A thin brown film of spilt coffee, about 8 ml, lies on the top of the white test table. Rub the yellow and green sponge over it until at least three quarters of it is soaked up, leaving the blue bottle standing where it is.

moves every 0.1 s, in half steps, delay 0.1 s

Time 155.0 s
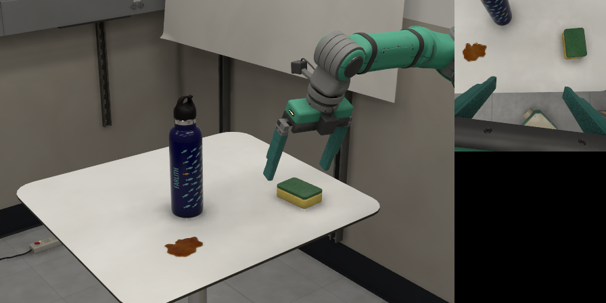C522 R532656609477593527587507549128e623606646

R530514597516486504500
R530514597514488503500e589540498
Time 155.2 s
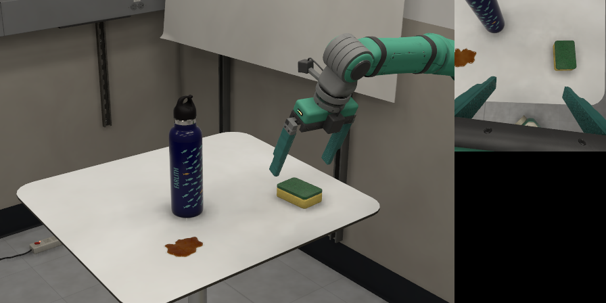C522 R535658620474591531584505554128e632611647

R528518596514488503500e586540494
R526522595513488505500e581546491
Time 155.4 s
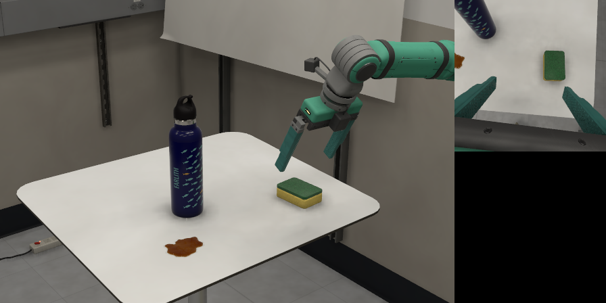C522 R538660631472589534581503558128e642615647

R523528589513490505500
R518536577511492504500
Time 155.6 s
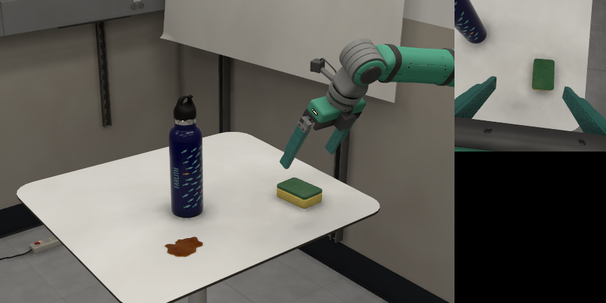C522 R541663641468587537578502562128e651620646

R508538555508494502500
R499538534505496503500
